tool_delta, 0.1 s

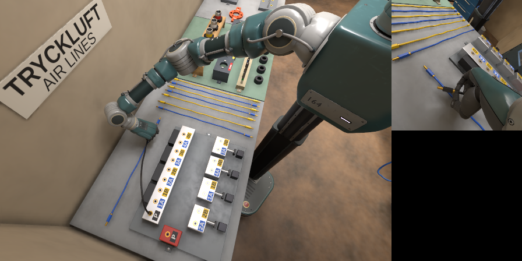R -206 782 405, -13 99 7, 99 13 -5, 0, tips 18 36 107, 19 53 108, 7 45 64, -10 41 57, -22 41 52. Base. Camera 821, 1 88 48, 100 -2 0

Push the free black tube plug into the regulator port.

R499501497500499501501t501512494i503489493m500500501r500501500l500500500 B500500500
